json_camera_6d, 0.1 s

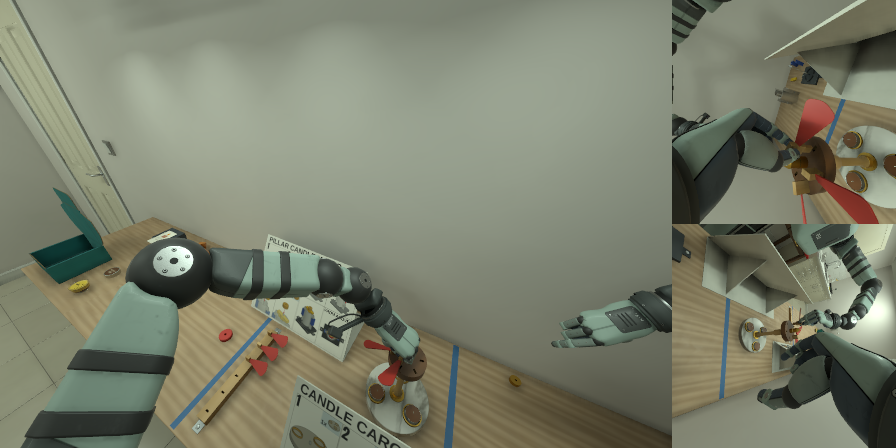R 465 230 442, -8 61 79, -98 10 -17, 33, tips 13 7 104, 13 71 105, 5 36 62, -9 34 55. L 144 285 485, 27 73 62, -71 -28 64, 0, tips 13 -31 104, 14 -47 105, 6 -38 53, -8 -36 47. Base. Camera 747, 0 -86 -51
{"right": {"position": [0.465, 0.230, 0.442], "rotation": [0.183, 0.785, -0.592, -0.980, 0.098, -0.173], "gripper": 0.033, "thumb": [0.013, 0.007, 0.104], "index": [0.013, 0.071, 0.105], "middle": [0.005, 0.036, 0.062], "ring": [-0.009, 0.034, 0.055]}, "left": {"position": [0.144, 0.285, 0.485], "rotation": [-0.647, 0.619, -0.446, -0.712, -0.282, 0.643], "gripper": 0.000, "thumb": [0.013, -0.031, 0.104], "index": [0.014, -0.047, 0.105], "middle": [0.006, -0.038, 0.053], "ring": [-0.008, -0.036, 0.047]}, "base": [0.000, 0.000, 0.000]}

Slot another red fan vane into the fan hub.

{"right": {"position": [0.465, 0.230, 0.442], "rotation": [0.184, 0.785, -0.592, -0.980, 0.099, -0.173], "gripper": 0.034, "thumb": [0.013, 0.007, 0.104], "index": [0.013, 0.071, 0.105], "middle": [0.005, 0.036, 0.062], "ring": [-0.008, 0.034, 0.055]}, "left": {"position": [0.144, 0.286, 0.485], "rotation": [-0.646, 0.619, -0.446, -0.712, -0.277, 0.646], "gripper": 0.000, "thumb": [0.014, -0.041, 0.101], "index": [0.015, -0.037, 0.102], "middle": [0.006, -0.038, 0.053], "ring": [-0.008, -0.036, 0.047]}, "base": [0.000, 0.000, 0.000]}
